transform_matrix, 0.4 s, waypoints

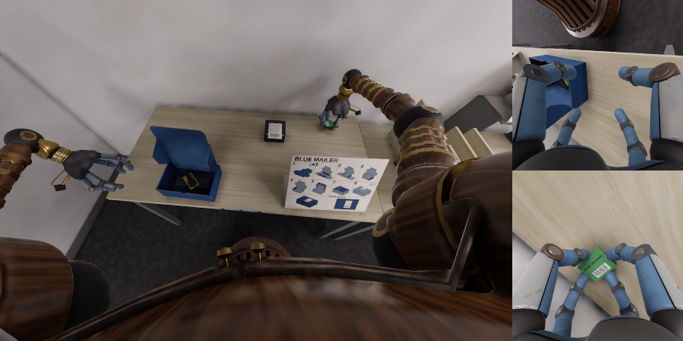R 796 -569 42, 0 0 -100, 8 100 0, 45, tips 0 -32 178, 34 1 178, 0 32 178, -37 0 178. L 531 534 134, -15 -55 -82, -52 75 -41, 104, tips 0 62 179, 62 0 179, 0 -62 179, -63 0 179. Base. Camera 103 -9 810, 49 -7 -87, -15 -99 0
right matrix: -0.997 0.080 -0.003 0.796 0.080 0.997 -0.002 -0.569 0.003 -0.002 -1.000 0.042; gripper: 0.045; thumb: 0.000 -0.032 0.178; index: 0.034 0.001 0.178; middle: 0.000 0.032 0.178; ring: -0.037 0.000 0.178
left matrix: -0.838 -0.523 -0.152 0.531 -0.366 0.748 -0.554 0.534 0.404 -0.408 -0.819 0.134; gripper: 0.104; thumb: 0.000 0.062 0.179; index: 0.062 0.000 0.179; middle: 0.000 -0.062 0.179; ring: -0.063 0.000 0.179
base: 0.000 0.000 0.000

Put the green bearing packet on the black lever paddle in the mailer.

right matrix: -0.997 0.079 -0.004 0.796 0.079 0.997 0.000 -0.569 0.004 0.000 -1.000 0.053; gripper: 0.030; thumb: 0.000 -0.021 0.174; index: 0.019 0.000 0.172; middle: 0.000 0.019 0.173; ring: -0.023 0.000 0.173
left matrix: -0.839 -0.523 -0.152 0.531 -0.366 0.748 -0.554 0.534 0.403 -0.409 -0.819 0.134; middle: 0.000 -0.061 0.179
